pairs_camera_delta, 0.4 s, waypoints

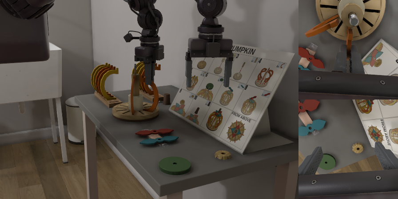R 162 -47 907, -1 96 28, 100 -1 6, 95. L 1 -65 1135, 0 96 27, 58 -22 78, 5. Base. Camera 1146, 0 -96 -28

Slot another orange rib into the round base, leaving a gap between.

R: position x=+0 y=+0 z=+0 rotation rx=-0.1 ry=+0.0 rz=+0.0 | L: position x=+0 y=+0 z=+0 rotation rx=+0.0 ry=+0.0 rz=+0.0 grip=+12 | base forward=+0 left=-1 turn_left=+0.0
